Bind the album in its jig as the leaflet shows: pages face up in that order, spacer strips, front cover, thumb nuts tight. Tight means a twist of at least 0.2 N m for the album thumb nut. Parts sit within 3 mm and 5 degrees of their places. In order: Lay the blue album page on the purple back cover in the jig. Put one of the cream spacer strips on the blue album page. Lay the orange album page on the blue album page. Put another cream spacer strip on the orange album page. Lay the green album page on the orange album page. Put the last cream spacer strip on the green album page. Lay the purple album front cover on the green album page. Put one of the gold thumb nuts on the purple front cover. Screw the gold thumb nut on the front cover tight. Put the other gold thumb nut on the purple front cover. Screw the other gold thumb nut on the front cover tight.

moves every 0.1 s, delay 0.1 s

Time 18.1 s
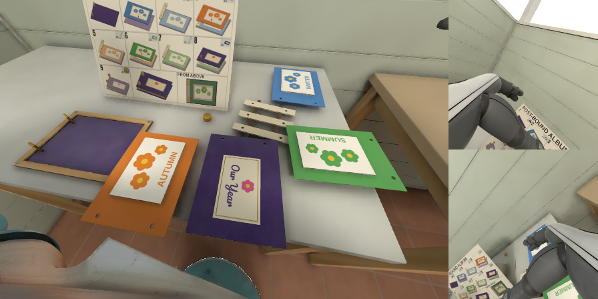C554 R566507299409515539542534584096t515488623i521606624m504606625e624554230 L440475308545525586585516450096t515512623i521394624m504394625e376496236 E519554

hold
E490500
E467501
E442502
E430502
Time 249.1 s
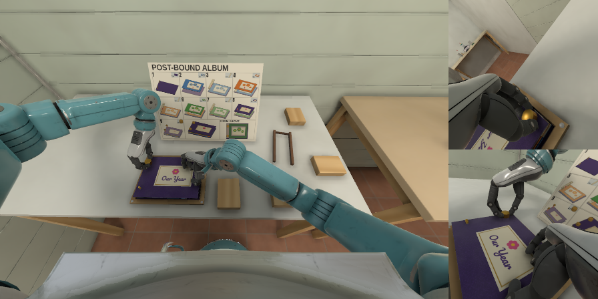C554 R466624311459586471442500582033t516512608i516577607m507544574e564600273 L427619323500600500532500595015t518468624i524437625m505438625e399550294 E500554

Rt498498499 L499500500500508500500t498467484e501495502
L499499501500507500500
Rt498497499 L499499501501505500500
L499499501501503500500
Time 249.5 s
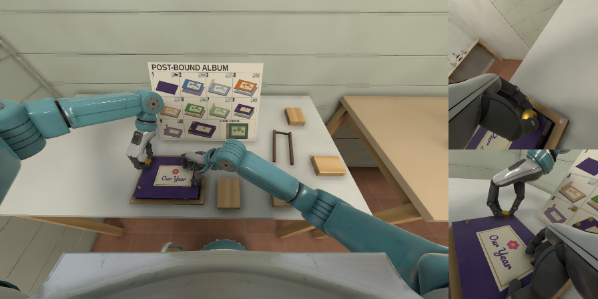C554 R466623310459586471442500582033t516512608i516577607m507544574e564600273 L428619323501600499541500591015t520468624i525437625m506439625e399549295 E500554

L499500501500503501500e501495500
L499500501500503501500e502494502
L499499501500503500500t495467484
L499499501500503500500
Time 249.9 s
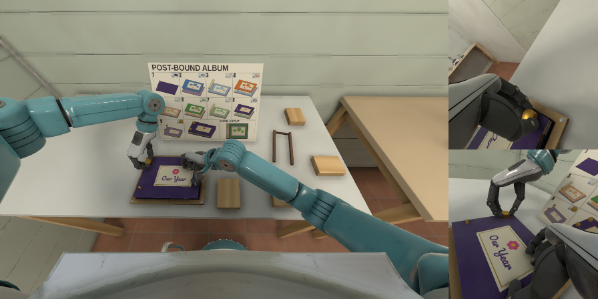C554 R466624311459586471442500582033t516512608i516577607m507544574e563600273 L428620323500600500545500589015t520468624i525437625m506439625e400547295 E500554

hold
L499499500501503501500
Rt499497499
L499499501500503500500
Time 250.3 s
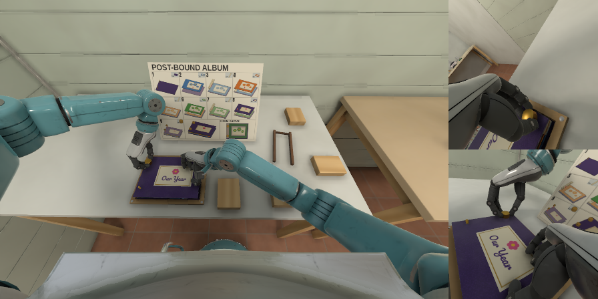C554 R466623310459586471442500582034t516512608i516577607m507544574e564600273 L428619323500600500548500588015t519468624i525437625m506439625e400547295 E500554

L499499501500503500500
hold
Lt494467484
hold
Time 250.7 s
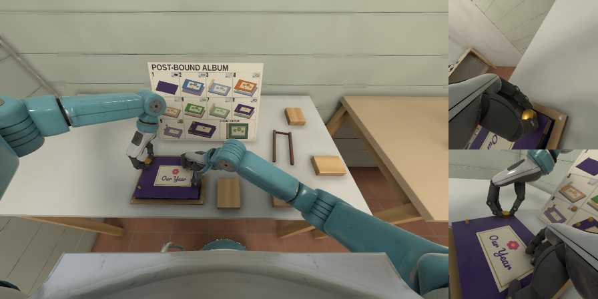C554 R466623311459586471442500582034t516512608i516577607m507544574e564600273 L428619323500600500551500586015t519468624i525437625m506439625e400547295 E500554

hold
Lt498479492i498511496m500510495
Lt502496499i500502499m500502499
Lt503501500i500499500m500499500
L499500500500501500500t503501500i500499500m500499500
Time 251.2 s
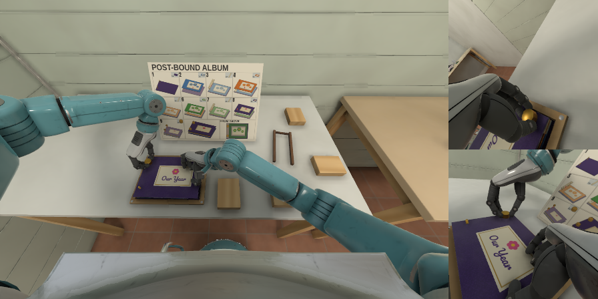C554 R466623311459586471442500582034t516512608i516577607m507544574e564600273 L428619323500600500551500586017t516469624i525436625m506438625e400547295 E500554

Lt502501500i500499500m500498500
L499500500t501502500i500498500m500498500
Lt500507500i499493500m500492500
Lt498508500i499494500
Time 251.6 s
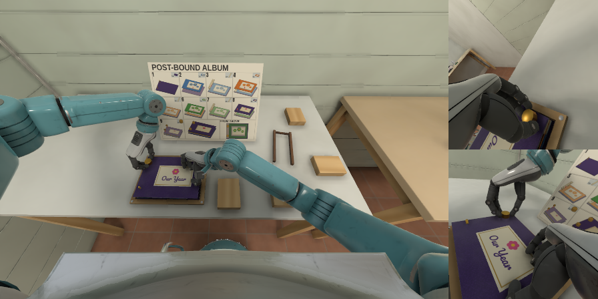C554 R466623311459586471442500582034t516511608i516577607m507544574e564600273 L427619323500600500552500586021t518471624i525435625m506435626e400547295 E500554

Lt498505500i499497500m501495500
hold
Rt500497499 Lt499500500
hold
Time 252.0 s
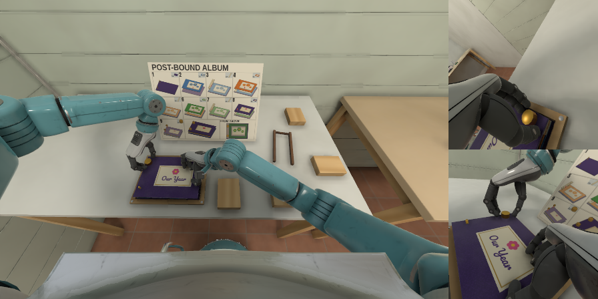C554 R466623311459586471442500582034t516511608i516577607m507544574e564600273 L427619323500600500552500586033t515477624i524430625m507429626e400547295 E500554

Lt499499500
hold
Rt499497499
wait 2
R501494498 L500493500
R501483498t499497499 L500485501
R500472500t500501499 L500480501e498484500
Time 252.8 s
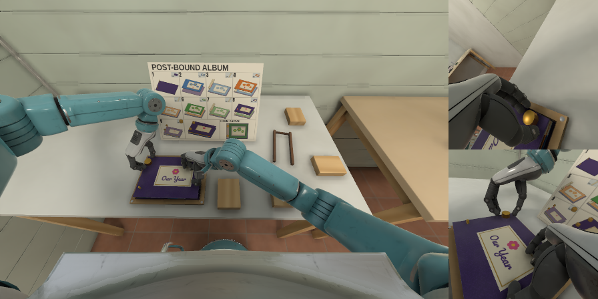C554 R466622310459587471442500582036t515510608i516577607m507544574e564600273 L427617323500600500552500586033t515477624i524430625m507429626e399546295 E500554

R499470500t500506499 L500480500e499480501
R500474500 L499482500e498484500
R500481500t501505499 L499487500
R500489500 L500493500
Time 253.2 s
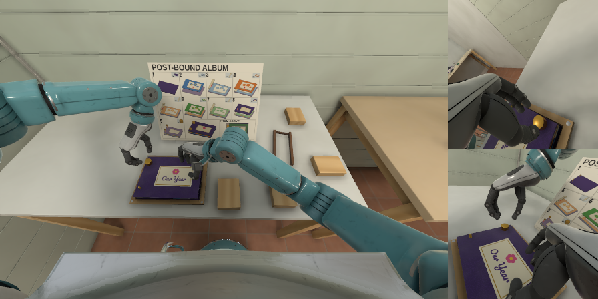C554 R466610310459587471443500582030t516515607i516577607m507544574e562597278 L427609323500600500551500586033t515477624i524430625m507429626e398539295 E500554

R499496500 L500497500
hold
R500500500
hold
Rt500498504i500503506m499500505
Rt502491512i501512514m498505523
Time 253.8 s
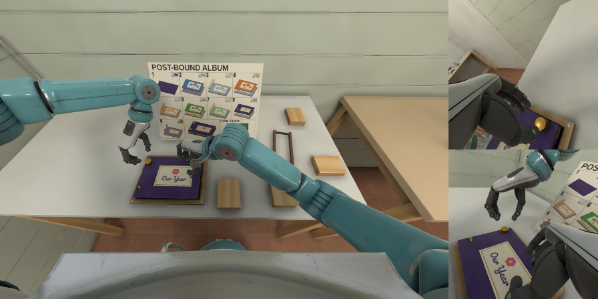C554 R466609310459587471442500582029t516516607i516577607m507544574e562596278 L427608323500600500552500586033t515477624i524430625m507429626e398539295 E500554

Rt501482516i503522516m498528544
Rt497476512i505522510m501552544
Rt499481505i503513503m502552527
Rt498489500i503502501
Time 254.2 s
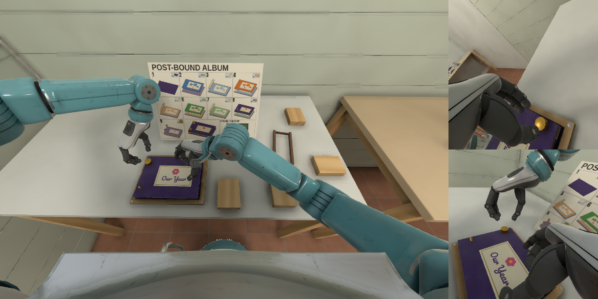C554 R466609310459587471442500582070t517499624i519601624m506567618e562596278 L427608323500600500552500586033t515477624i524430625m507429626e398539295 E500554

Ri504502500m500518500
hold
hold
R512499499502495497500t500506502i500497501m500497500
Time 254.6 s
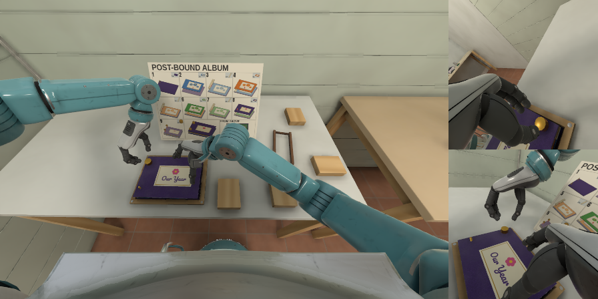C554 R466609310459587471442500582096t515488623i524605625m506605625e562596278 L427608323500600500552500586033t515477624i524430625m507429626e398539295 E500554

R526498497504490495500t500511502i500491501m500490500
R540496496506486493500t500514501i500488500m500488500
R549496494507482492500i500490500m500488500
R554495493509480491500t500507499i500491499m500488500
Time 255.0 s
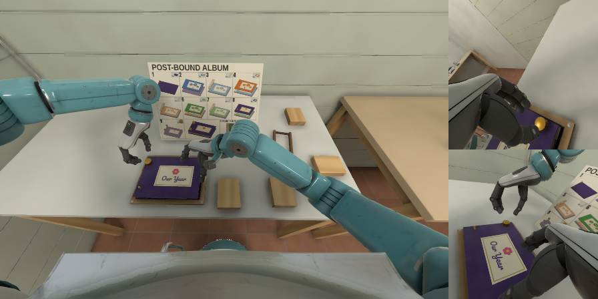C554 R476608309468590472433500574083t515498625i524595626m506597625e570594280 L427608323500600500552500586033t515477624i524430625m507429626e398539295 E500554

R556495493510479491500t500506500i500489500m500488500
R556495493511479492500t500509500i500489500m500488500
R556495492511479493500t500511500i500488500m500488500
R557495492512479494500t500510500i500495500m500495500
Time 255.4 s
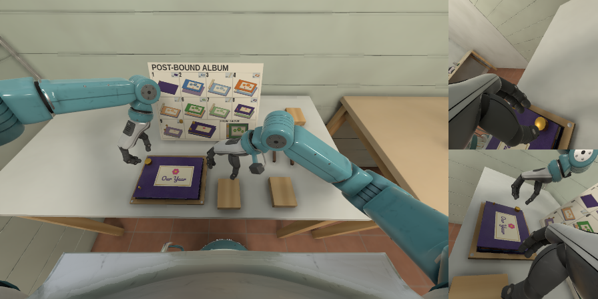C554 R500606306487597479414499551059t515508625i524582626m506582625e590586279 L427608323500600500552500586033t515477624i524430625m507429626e398539295 E500554

R557495492512478495500t500509500i500495500m500495500
R557496491512478495500t500501500
R558497491513479496500t500504499i500494499m500494499
R558496491513479498500t500502500i500498500m500499500
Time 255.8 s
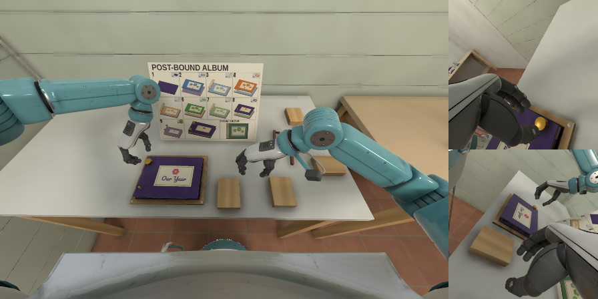C554 R528604303499600498402500519041t515518625i524574626m506574625e615574267 L427608323500600500552500586033t515477624i524430625m507429626e398539295 E500554

R558496492513479499500t500504500i500498500m500499500
R554497493512481500500t500501500i500501500m500502500
R548498493510483500500i500501500
R537498495508487500500
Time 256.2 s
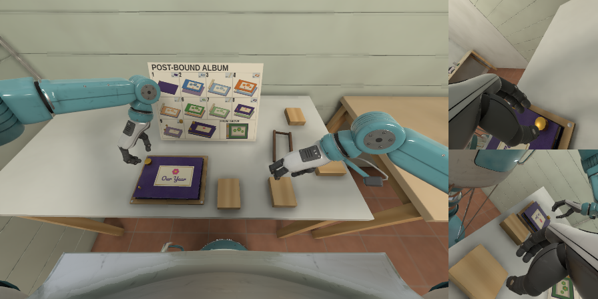C554 R548603301498599515400499493036t515521624i524572625m506572625e627562253 L427608323500600500552500586033t515477624i524430625m507429626e398539295 E500554

R527498497506490501500
R515499499
R505500500501498500500
hold
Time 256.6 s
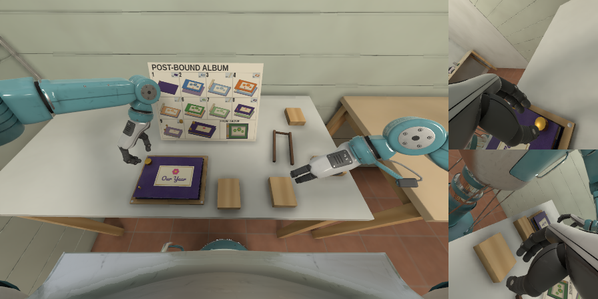C554 R560602300494597523402499479038t515521624i524573625m506574625e633550244 L427608323500600500552500586033t515477624i524430625m507429626e398539295 E500554

hold
hold
B500499505
B500497513
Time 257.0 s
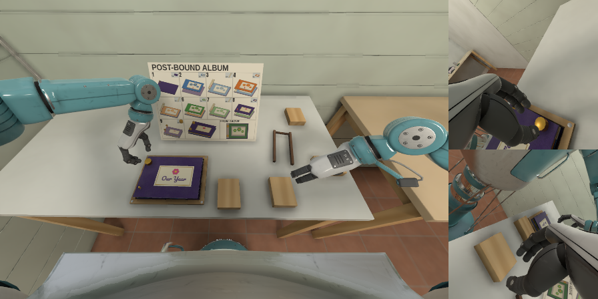C554 R560602300494597523402500478038t515521624i524573625m506574625e633550244 L427608323500600500552500586033t515477624i524430625m507429626e398539295 E500554

B501496523
B501494532
R500500500 B501492540
B501491548
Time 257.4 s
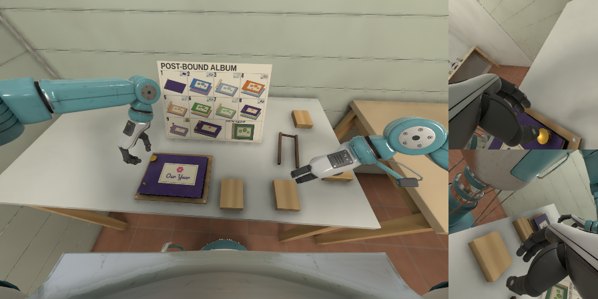C554 R560602300494597523402500478038t515521624i524573625m506574625e633550244 L427608323500600500552500586033t515477624i524430625m507429626e398539295 E500554

B502490556
B502488562
B502487567
L501500500 B502486572
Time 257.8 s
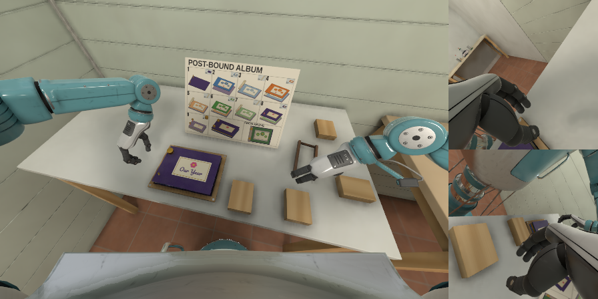C554 R561602299495597523402500478038t515521624i524573625m506574625e633550244 L427608323500600500552500586033t515477624i524430625m507429626e398539295 E500554

B503486576
B503486578
B503485579
B502485579
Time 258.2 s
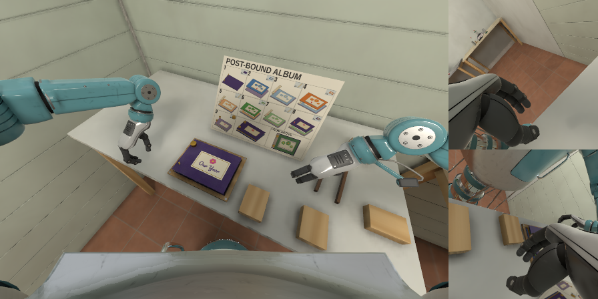C554 R560602299494597523402500478038t515521624i524573625m506574625e633550244 L427608323500600500552500586033t515477624i524430625m507429626e398539295 E500554

B502485578
B503486576
B503487573
B502487569
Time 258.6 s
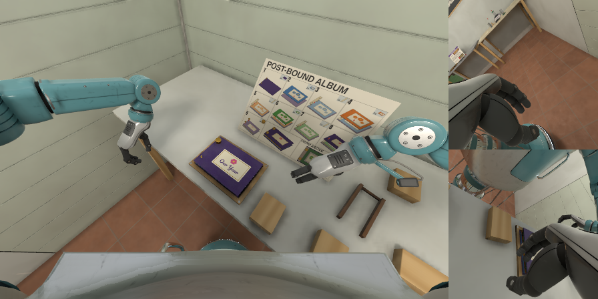C554 R560602299495597523402500478038t515521624i524573625m506574625e633550244 L427608324500600500552500586033t515477624i524430625m507429626e398539295 E500554

B502488563
B502489557
B501491550
B501492543
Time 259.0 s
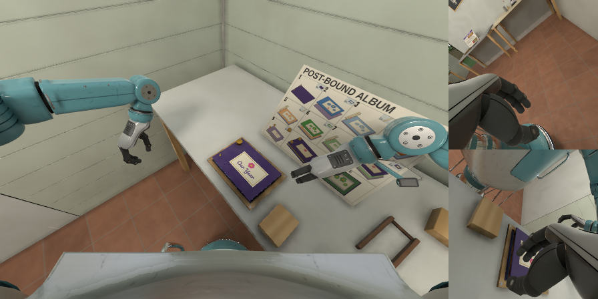C554 R560602299495597523402500478038t515521624i524573625m506574625e633550244 L427608324500600500552500586033t515477624i524430625m507429626e398539295 E500554

B501494534
B501495525
B500497516
hold
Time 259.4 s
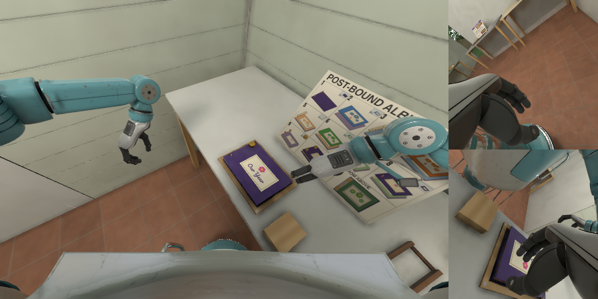C554 R560602299495597523402500478038t515521624i524573625m506574625e633550244 L427608323500600500552500586033t515477624i524430625m507429626e398539295 E500554

hold
hold
hold
hold
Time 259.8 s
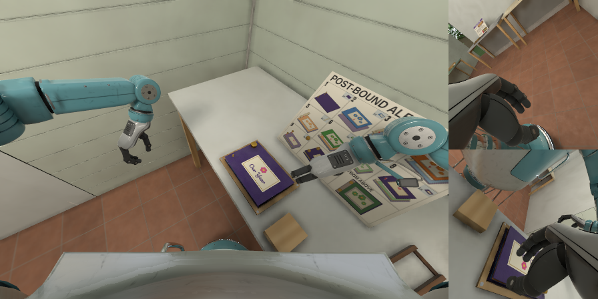C554 R560602299494597523402500478038t515521624i524573625m506574625e633550244 L427608323500600500552500586033t515477624i524430625m507429626e398539295 E500554

hold
R510501493500504500500
R521503486500508500500
R531504478500511500500
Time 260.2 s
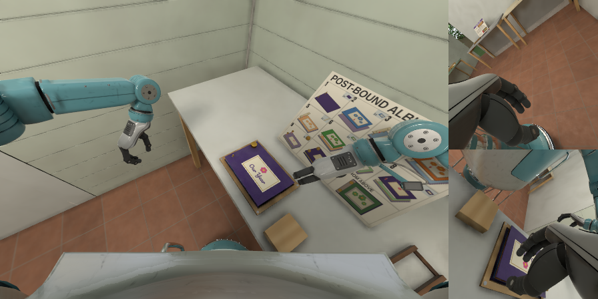C554 R565602297496597523401500484038t515521624i524573625m506574625e634541239 L427608323500600500552500586033t515477624i524430625m507429626e398539295 E500554

R538505474500514500500
R543505473500516500500
R544505472500517500500
R544505471500516500500
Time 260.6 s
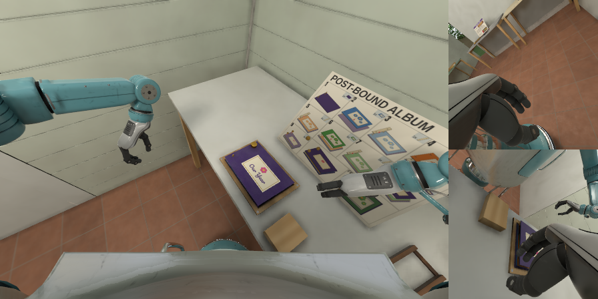C554 R580604287500597524400500503038t515521624i524573625m506574625e633518230 L427608323500600500552500586033t515477624i524430625m507429626e398539295 E500554

R544505471500516500500
R544505471500516500500e488494457
R544506471499516499500e487503454
R544506471499516499500e486508455
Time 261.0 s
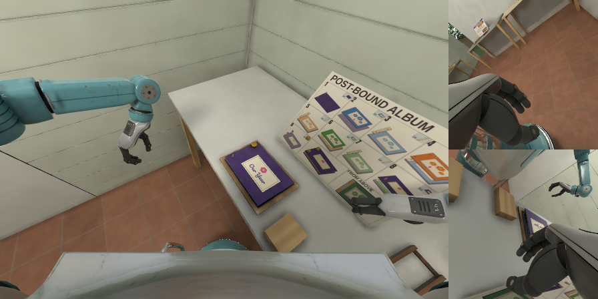C554 R599606275506597524404499526038t515521624i524573625m506574625e627510212 L427608324500600500552500586033t515477624i524430625m507429626e398539295 E500554

R543506470499516500500e485511458
R543506470499516500500
R544506472499516500500e486511470
R546505479500514499500e490515478
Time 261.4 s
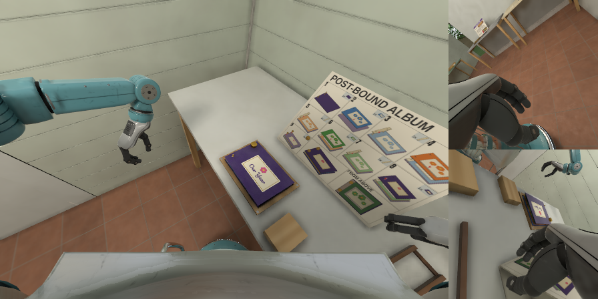C554 R620609261511597521414499551038t515521624i524573625m506574625e620515191 L427608324500600500552500586033t515477624i524430625m507429626e398539295 E500554

R547504489500512499500e498516490
R547502505499507500500e508520503
R547501518499503500500
R547501526e520524525
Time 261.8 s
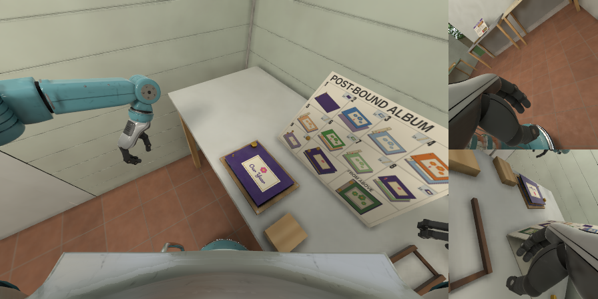C554 R637610260514597519420499560038t515521624i524573625m506574625e620522189 L427608324500600500552500586033t515477624i524430625m507429626e398539295 E500554

R546501528e520523530
R546500527e519521534
R545500526e517517538
R542500525e515515541
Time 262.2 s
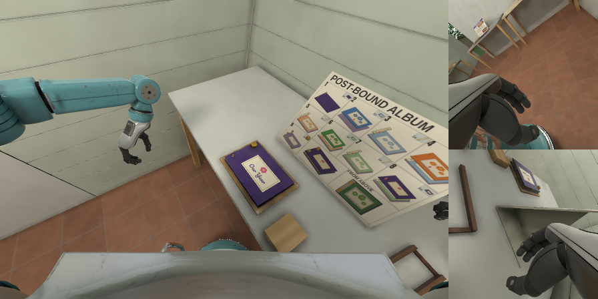C554 R659610273513597519420499561038t515521624i524573625m506574625e630533206 L427608324500600500552500586033t515477624i524430625m507429626e398539295 E500554

R538501523e512511543
R531501518e509510538
R522500512e506507530
R512500506
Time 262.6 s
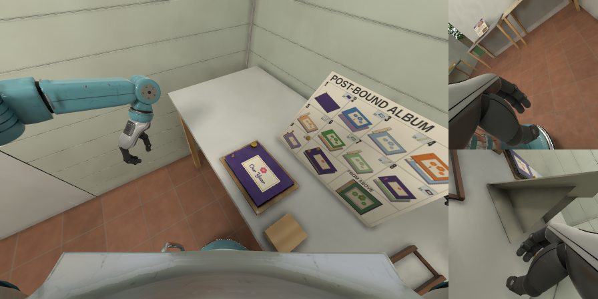C554 R672610280513597519420499561038t515521624i524573625m506574625e634537219 L427608323500600500552500586033t515477624i524430625m507429626e398539295 E500554

hold
R501500500
hold
hold
R495501511
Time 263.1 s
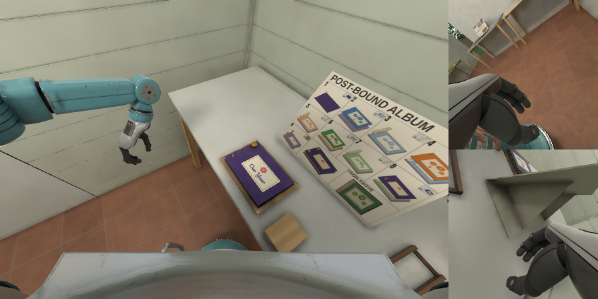C554 R674610281514597519421500561038t515521624i524573625m506574625e635538223 L427608323500600500552500586033t515477624i524430625m507429626e398539295 E500554

R491502522
R487503532
R485503536
R484503537
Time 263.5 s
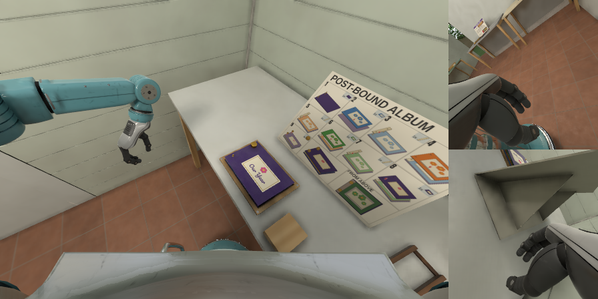C554 R669611293514597519421500561038t515521624i524573625m506574625e635538228 L427608323500600500552500586033t515477624i524430625m507429626e398539295 E500554

R484503537
R484503538
R484503538
R485502537
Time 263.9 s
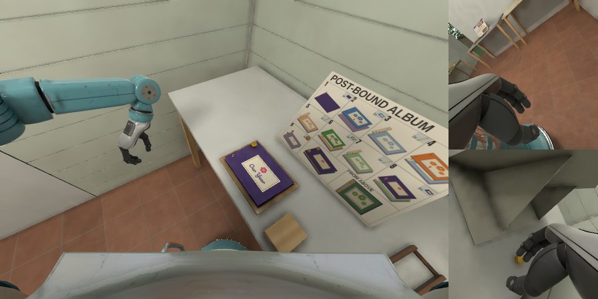C554 R662613309514597519420500561038t515521624i524573625m506574625e635540238 L427608323500600500552500586033t515477624i524430625m507429626e398539295 E500554

R486502535
R488502528
R491502521
R496501511
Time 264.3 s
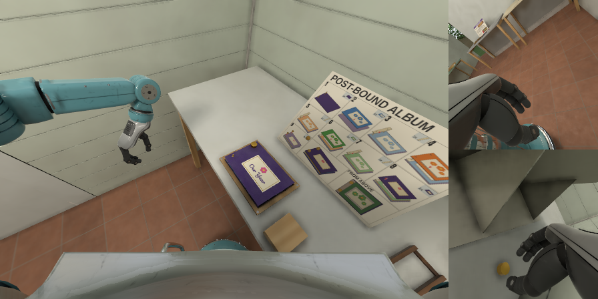C554 R657613320514597519421500561038t515521624i524573625m506574625e634541245 L427608323500600500552500586033t515477624i524430625m507429626e398539295 E500554

R499500504
hold
hold
R500508500
R501517500
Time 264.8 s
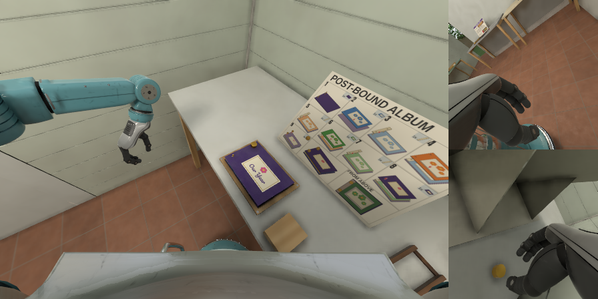C554 R656613322514597519421500561038t515521624i524573625m506574625e633542247 L427608323500600500552500586033t515477624i524430625m507429626e398539295 E500554

R501522501
R501523501
R500520500
R500516500
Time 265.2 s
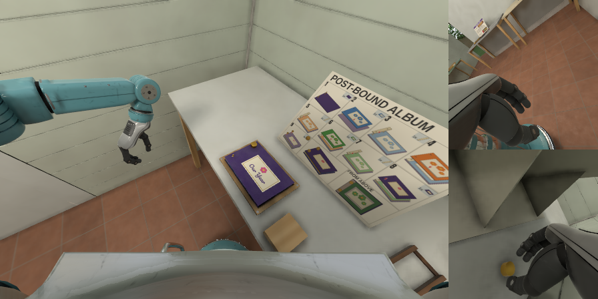C554 R657622323514597519421500561038t515521624i524573625m506574625e632545251 L427608323500600500552500586033t515477624i524430625m507429626e398539295 E500554

R500509500
hold
hold
Rt500502500i500498500m500498500
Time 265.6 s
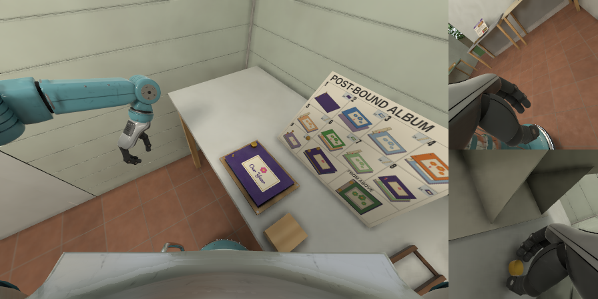C554 R657626323514597519421500561038t515521624i524573625m506574625e631547253 L427608323500600500552500586033t515477624i524430625m507429626e398539295 E500554

R501500500t500508500i500492500m500492500
Rt500511500i500488500m500489500
Rt500511500i500488500m500488500
Rt500501500i500499500m500499500
Rt500505498i499498499m500499499
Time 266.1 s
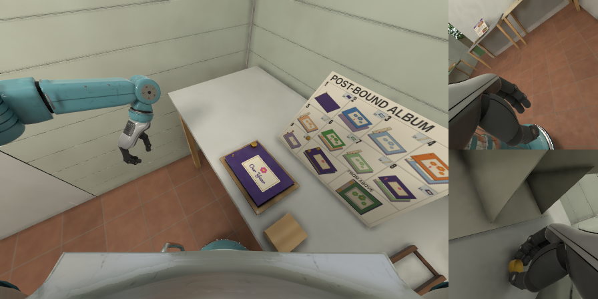C554 R657626323514597519421500561019t515529625i524563626m506563626e631547253 L427608323500600500552500586033t515477624i524430625m507429626e398539295 E500554

Rt501512496i499496498m500497497
Rt501515495i499494497m500494497
R500499500t501513497i499493498
R500493500t501513497i499492498m500493498e501500492
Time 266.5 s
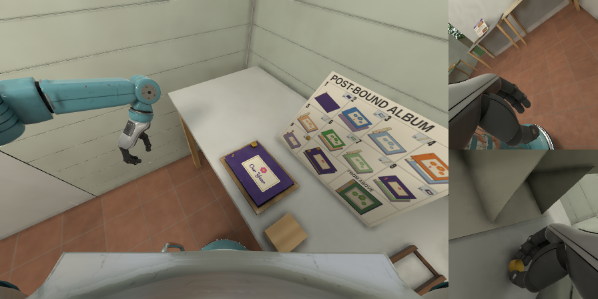C554 R657626323514597519421500561018t515531623i524564625m506564624e631547253 L427608323500600500552500586033t515477624i524430625m507429626e398539295 E500554

R500485500501500500500
R501472499t501513496
R502463497
R508469481
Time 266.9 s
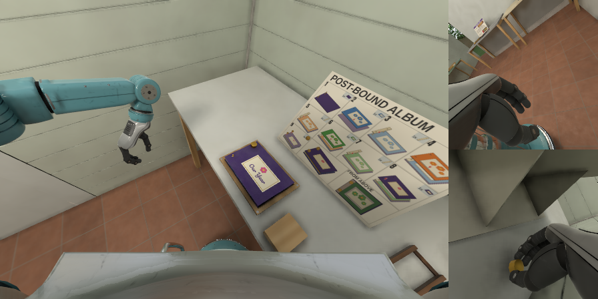C554 R657620322514597519421500561018t515531624i524563625m506564625e632545249 L427608323500600500552500586033t515477624i524430625m507429626e398539295 E500554

R515481463
R519490453500500500500
R520496450
R520499451
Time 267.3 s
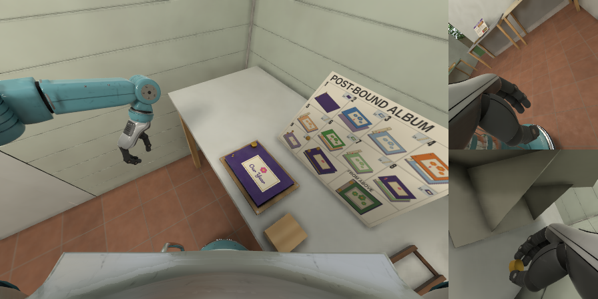C554 R663610307515597520421500561017t515531624i524563625m506564625e635538234 L427608324500600500552500586033t515477624i524430625m507429626e398539295 E500554

R520500451
R518501450e500496476
R513500450e498498472
R493500456e494494459
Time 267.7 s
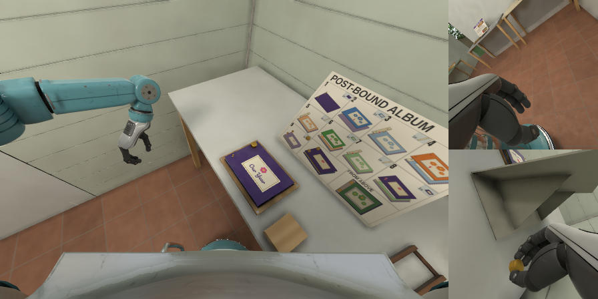C554 R671610288515597520421500561017t515531624i524563625m506564625e635536226 L427608323500600500552500586033t515477624i524430625m507429626e398539295 E500554

R472500462e490492448
R459500468e485491446
R455500472
R453500474
